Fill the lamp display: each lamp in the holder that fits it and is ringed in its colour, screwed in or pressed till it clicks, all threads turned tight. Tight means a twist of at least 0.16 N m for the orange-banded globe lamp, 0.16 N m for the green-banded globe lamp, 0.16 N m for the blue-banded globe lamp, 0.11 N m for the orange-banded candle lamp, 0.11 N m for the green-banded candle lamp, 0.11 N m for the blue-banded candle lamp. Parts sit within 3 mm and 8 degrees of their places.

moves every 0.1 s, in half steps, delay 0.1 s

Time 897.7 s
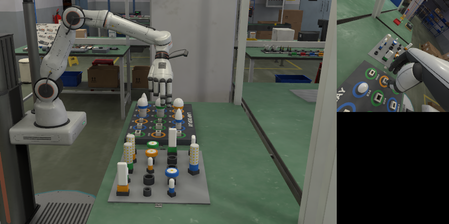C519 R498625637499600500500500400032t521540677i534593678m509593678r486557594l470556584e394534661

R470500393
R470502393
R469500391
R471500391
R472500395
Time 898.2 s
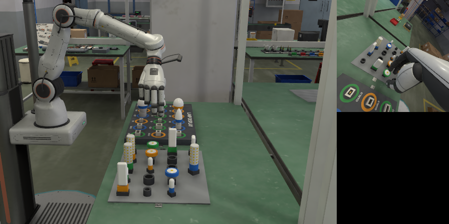C519 R491626608499600501500501400032t521540677i534593678m509593678r486557594l470556584e387531654

R470500393
R469500391
R471500391
R474500395498502498500
R472500393
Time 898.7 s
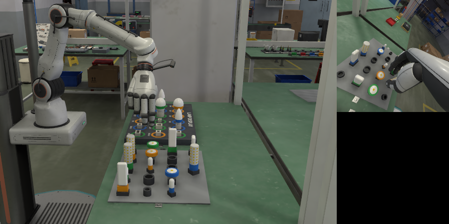C519 R482627576499600501500501400032t521539677i534593678m509593678r486557594l470556584e386532646

R472502393
R472502393
R472500395
R472500395
R472500393
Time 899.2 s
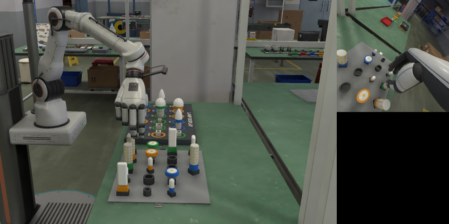C519 R475628550499600501500501400032t521539677i534593678m509593678r486557594l470556584e388534639

R472504395
R472506397
R475512402
R479516418
R485522446
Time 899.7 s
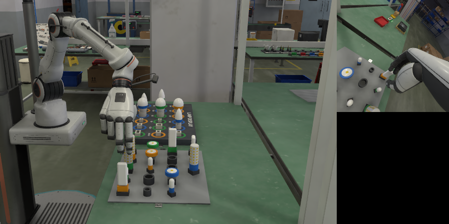C519 R468630522499600501500501400032t521539677i534593678m509593678r486557594l470556584e392540625

R492524471
R499514490
hold
hold
hold
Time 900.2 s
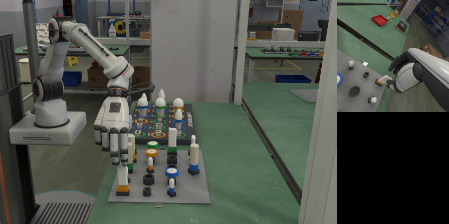C519 R466634513499600501499501400033t521539677i534593678m509593678r486557594l470556584e393543620

hold
hold
R499498504
R499498506
hold
hold
